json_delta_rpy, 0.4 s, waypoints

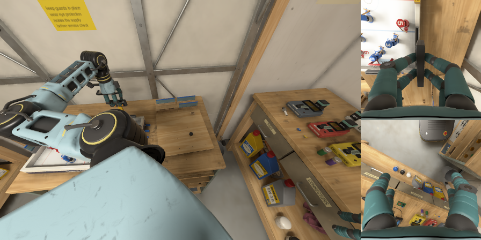R 357 -201 289, 0 0 -100, 0 100 0, 112, tips 19 -66 131, 19 66 131, -19 66 131, -19 -66 131. L 116 661 169, 1 -1 -100, 54 84 0, 7, tips 19 11 130, 19 -12 130, -19 -12 130, -19 11 130. Base. Head 53 50. Camera 97 63 604, 38 52 -77, 80 -60 0

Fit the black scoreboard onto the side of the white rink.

{"right": {"position": {"x": 0.9, "y": 0.1, "z": -0.1}, "rotation": {"roll": 0.0, "pitch": -0.1, "yaw": 0.0}}, "left": {"position": {"x": -108.1, "y": 58.5, "z": -5.3}, "rotation": {"roll": 0.3, "pitch": 0.7, "yaw": -2.0}, "grip": 0.00, "thumb": {"thumb_x": 0.0, "thumb_y": -21.7, "thumb_z": -12.5}, "index": {"index_x": 0.0, "index_y": 33.9, "index_z": -22.0}, "middle": {"middle_x": 0.0, "middle_y": 35.6, "middle_z": -24.6}, "ring": {"ring_x": 0.0, "ring_y": -35.0, "ring_z": -24.5}}, "base": {"forward": 0.0, "left": -0.1, "turn_left": 0.0}, "head": {"pan": -0.2, "tilt": 0.0}}
